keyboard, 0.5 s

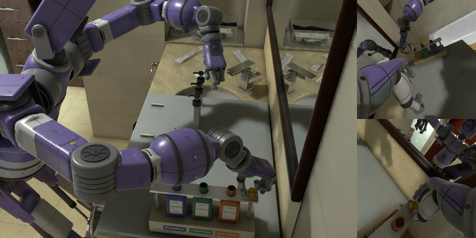R 197 739 665, 0 100 -1, 97 0 25, 35, tips 14 22 124, 24 72 126, 6 71 125, -10 40 65. L 104 644 1043, 0 100 1, -20 -1 98, 32, tips 16 -15 109, 16 -79 109, 6 -44 74, -10 -40 66. Base. Camera 921, 0 60 80, 100 0 0

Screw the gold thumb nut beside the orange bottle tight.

R> d1 s1 k1 q42 x1 index 0 -1 0 ring 0 0 1
